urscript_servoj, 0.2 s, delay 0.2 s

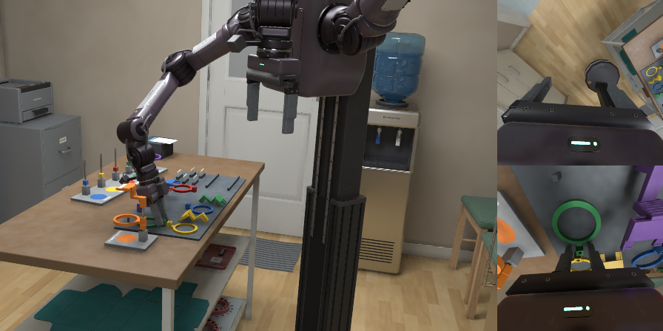R joints 47 41 -86 69 -61 -2 -21, 387 -216 28, -23 25 -94, -74 -68 0, 30. L joints -17 127 16 112 -71 31 128, 424 375 458, 0 0 -100, 0 -100 0, 110. Torso joints 925. Base. Camera 1001 1205 661, -52 -81 -28, -85 53 5
servoj([0.8161, 0.7081, -1.5028, 1.1971, -1.0606, -0.0268, -0.3688]) # right
rq_move(185) # right
servoj([-0.2918, 2.2240, 0.2873, 1.9479, -1.2474, 0.5444, 2.2318]) # left
rq_move(0) # left
set_torso([0.925])
set_base([0.000, 0.000, 0.0000])

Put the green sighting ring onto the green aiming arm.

servoj([0.8135, 0.6958, -1.5084, 1.1794, -1.0562, -0.0251, -0.3816]) # right
rq_move(254) # right
set_base([0.000, 0.000, -0.0001])
